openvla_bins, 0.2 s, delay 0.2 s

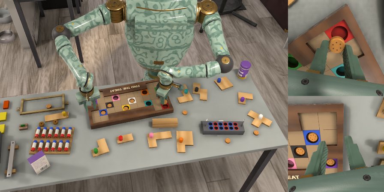R -278 61 1539, -1 65 76, -90 33 -29, 31. L 111 23 1642, -1 64 76, -51 65 -56, 26. Base. Camera 2195, 1 -65 -76

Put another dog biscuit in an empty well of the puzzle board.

128 128 128 128 128 128 73 130 133 131 128 128 128 58 128 128 128
